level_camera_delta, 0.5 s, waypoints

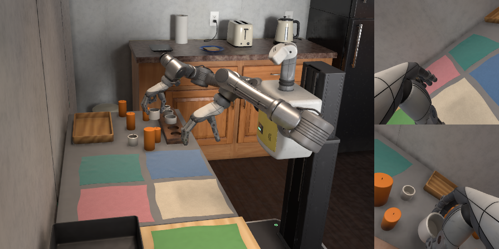R -142 729 1956, -1 100 -1, -99 -1 -15, 48, tips 13 17 134, 26 81 135, 7 82 135, -11 46 60. L 67 629 1415, 0 100 0, 98 0 22, 104, tips 9 10 133, 25 -112 135, 7 -113 135, -11 -113 131. Base. Camera 853, 1 38 93, 100 -3 0

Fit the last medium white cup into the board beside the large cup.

R583508515500503499485t501515498i499493499m500492499r500499501 L500500500 B500500500
